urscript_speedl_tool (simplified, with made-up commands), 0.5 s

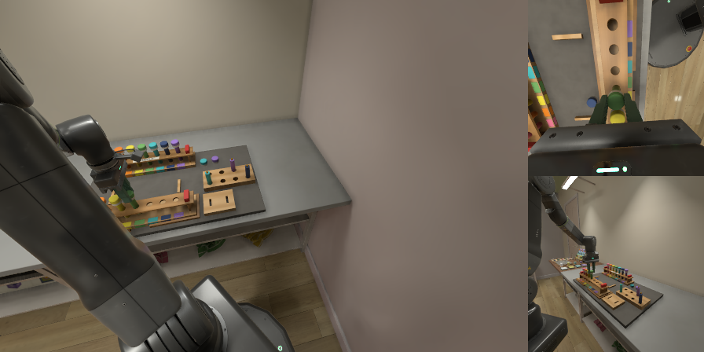R -423 519 428, 0 100 0, 26 0 -96, 28. Base. Camera 654, 0 71 70, 100 0 0

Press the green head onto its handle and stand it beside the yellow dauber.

speedl(in_tool([0.001, 0.000, 0.015, 0.00, 0.00, 0.00]), a=5)
rq_move(158)
set_base([0.000, 0.000, 0.000])
